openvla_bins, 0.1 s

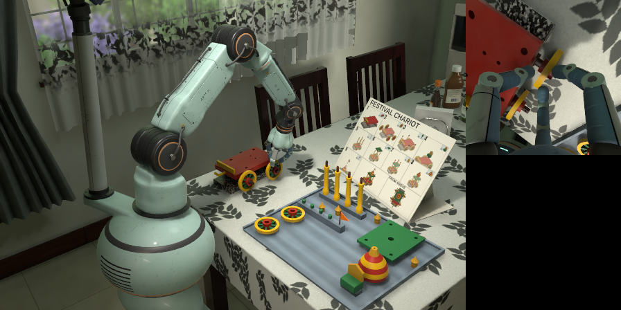R 156 18 1804, -15 73 66, 62 59 -52, 28, tips 0 -22 146, 19 11 146, -19 11 146. Base. Camera 961, -6 -88 -47

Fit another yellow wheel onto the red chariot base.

127 127 130 128 128 128 52 128 128 128 128 128 128 128 128 128 128 128 128
